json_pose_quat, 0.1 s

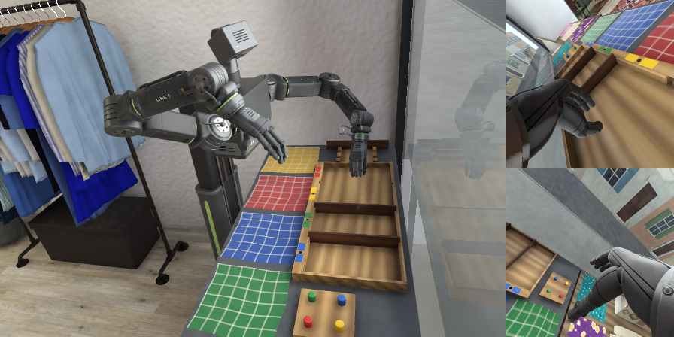R 361 -439 473, 0 0 -100, 100 0 0, 81, tips 13 -10 103, 18 89 104, 3 90 105, -11 90 102, -24 88 86. L 455 115 102, 1 0 -100, -5 100 0, 28, tips 13 -19 104, 18 -59 105, 3 -59 105, -10 -60 102, -23 -61 92. Base. Camera 692 -1072 844, -43 75 -49, 90 42 -15
{"right": {"position": [0.361, -0.439, 0.473], "rotation": [0.002, -0.707, -0.707, 0.000], "gripper": 0.081, "thumb": [0.013, -0.010, 0.103], "index": [0.018, 0.089, 0.104], "middle": [0.003, 0.090, 0.105], "ring": [-0.011, 0.090, 0.102], "little": [-0.024, 0.088, 0.086]}, "left": {"position": [0.455, 0.115, 0.102], "rotation": [0.004, -0.024, 1.000, -0.002], "gripper": 0.028, "thumb": [0.013, -0.019, 0.104], "index": [0.018, -0.059, 0.105], "middle": [0.003, -0.059, 0.105], "ring": [-0.010, -0.060, 0.102], "little": [-0.023, -0.061, 0.092]}, "base": [0.000, 0.000, 0.000]}

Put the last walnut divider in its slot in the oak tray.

{"left": {"position": [0.445, 0.175, 0.102], "rotation": [0.001, -0.023, 1.000, 0.000], "gripper": 0.029, "thumb": [0.013, -0.018, 0.104], "index": [0.018, -0.060, 0.105], "middle": [0.003, -0.060, 0.105]}}
